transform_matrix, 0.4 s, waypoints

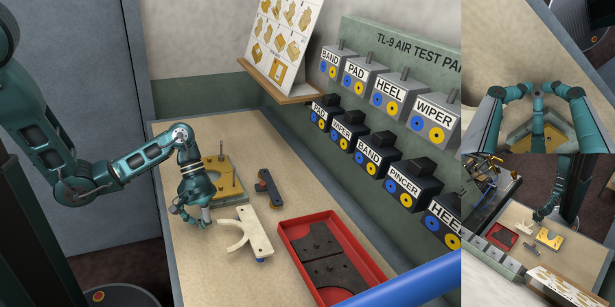R 402 86 31, 0 0 -100, -58 82 0, 18, tips 0 -18 152, 14 8 152, -15 9 152. Base. Camera 519 -482 655, -5 82 -57, 100 7 1
matrix: -0.816 -0.578 0.002 0.402 -0.578 0.816 0.001 0.086 -0.002 -0.001 -1.000 0.031; gripper: 0.018; thumb: 0.000 -0.018 0.152; index: 0.014 0.008 0.152; middle: -0.015 0.009 0.152
base: 0.000 0.000 0.000

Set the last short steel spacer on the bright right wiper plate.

matrix: -0.791 -0.612 0.003 0.406 -0.612 0.791 0.001 0.091 -0.003 -0.001 -1.000 0.063; gripper: 0.002; thumb: 0.000 -0.013 0.150; index: 0.008 0.005 0.150; middle: -0.009 0.006 0.149
